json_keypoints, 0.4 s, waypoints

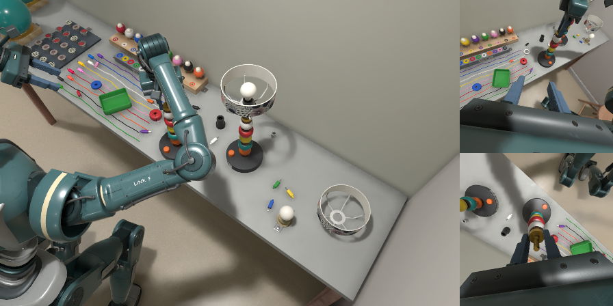R 420 -322 238, 0 0 -100, -49 87 0, 29. L 356 -30 327, 33 -63 -71, -89 -46 0, 47. Base. Camera -169 -676 1026, 51 14 -85, 26 -97 -1
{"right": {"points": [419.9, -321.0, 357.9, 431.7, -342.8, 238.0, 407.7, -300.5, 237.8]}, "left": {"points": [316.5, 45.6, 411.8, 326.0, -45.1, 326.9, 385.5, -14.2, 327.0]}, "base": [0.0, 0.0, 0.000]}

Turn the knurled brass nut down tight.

{"right": {"points": [420.2, -321.5, 357.9, 426.2, -344.0, 238.0, 413.5, -300.2, 237.8]}, "left": {"points": [316.6, 45.4, 411.8, 326.0, -45.3, 326.8, 385.6, -14.3, 326.9]}, "base": [0.1, -0.1, 0.000]}
